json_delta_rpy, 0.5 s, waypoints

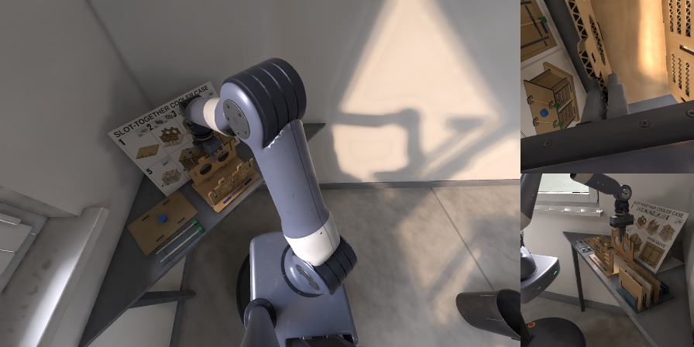R 451 315 926, 0 -1 -100, -72 -69 1, 6. Base. Camera 10 151 1486, 54 -3 -84, -5 -100 0

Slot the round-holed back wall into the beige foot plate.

{"arm": {"position": {"x": 1.6, "y": -0.2, "z": -4.2}, "grip": 0.00}, "base": {"forward": 0.0, "left": 0.1, "turn_left": 0.0}}
